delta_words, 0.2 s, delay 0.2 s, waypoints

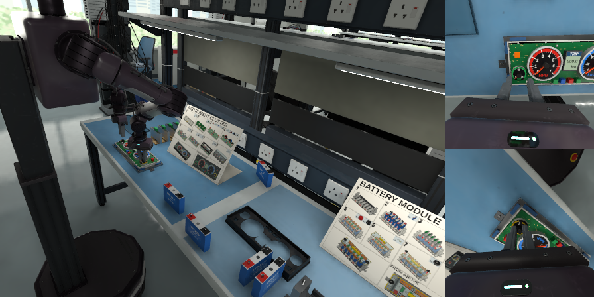R -349 707 1120, 1 99 14, -100 0 9, 12. L -522 679 1325, 0 100 0, 57 0 -82, 32. Base. Camera 764, 4 48 88, 100 -9 0

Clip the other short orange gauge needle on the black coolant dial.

R down 9 near 1 tipnear 1 ccw 1 close 12 L right 0 B500501500
